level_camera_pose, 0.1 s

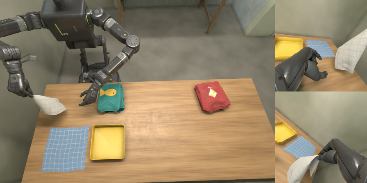R -574 719 316, 3 98 -21, 13 -21 -97, 0, tips 13 42 126, 16 54 126, 6 45 62, -10 43 56, -22 42 51. L -385 910 361, -79 61 -4, -5 0 100, 29, tips 15 -16 124, 15 -77 125, 6 -44 74, -10 -40 66, -22 -39 60. Base. Camera 1074, -1 91 42, 100 1 0
R356680329503598479513479403000t500500500i500500500m500500500r500500500l500500500 L404728340421561496495500600029t500500500i500500500m500500500r500500500l500500500 B500500500

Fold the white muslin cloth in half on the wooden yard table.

R357676331502598479510479403000t505526490i505476490 L402729340415552497496500600032t500502500i500498500
